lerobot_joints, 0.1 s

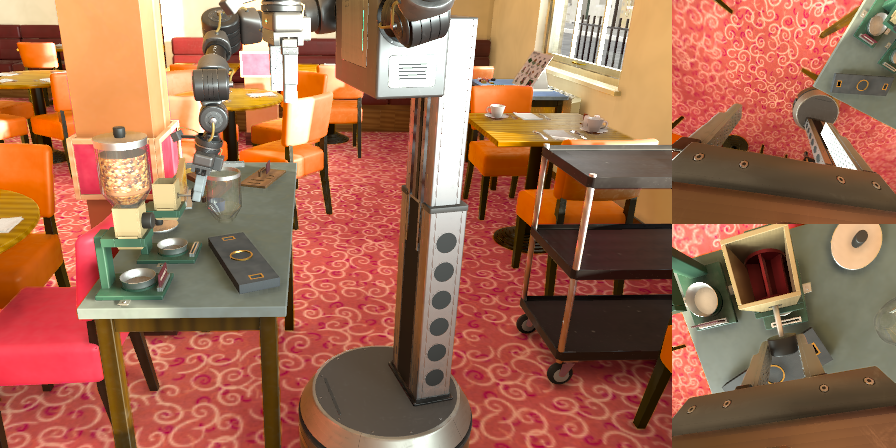R joints 84 -4 -118 79 -64 -16 8, 541 -18 175, 25 -6 -97, -22 -97 0, 35. L joints -16 131 12 114 -65 33 132, 405 489 516, 0 0 -100, 0 -100 0, 110. Torso joints 913. Base. Camera 584 1456 668, -25 -89 -37, -96 27 1
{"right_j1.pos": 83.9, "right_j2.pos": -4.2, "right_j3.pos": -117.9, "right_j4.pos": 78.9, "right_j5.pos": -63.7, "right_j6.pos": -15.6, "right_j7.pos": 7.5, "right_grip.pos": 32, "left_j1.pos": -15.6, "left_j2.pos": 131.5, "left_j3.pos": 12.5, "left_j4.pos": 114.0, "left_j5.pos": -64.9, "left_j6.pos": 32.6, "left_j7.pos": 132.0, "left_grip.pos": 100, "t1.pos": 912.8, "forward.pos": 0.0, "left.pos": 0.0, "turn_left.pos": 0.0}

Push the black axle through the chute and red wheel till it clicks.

{"right_j1.pos": 83.9, "right_j2.pos": -3.9, "right_j3.pos": -118.2, "right_j4.pos": 76.1, "right_j5.pos": -62.7, "right_j6.pos": -14.3, "right_j7.pos": 4.7, "right_grip.pos": 1, "left_j1.pos": -15.6, "left_j2.pos": 131.5, "left_j3.pos": 12.5, "left_j4.pos": 114.0, "left_j5.pos": -64.9, "left_j6.pos": 32.6, "left_j7.pos": 132.0, "left_grip.pos": 100, "t1.pos": 912.9, "forward.pos": 0.0, "left.pos": 0.0, "turn_left.pos": 0.0}
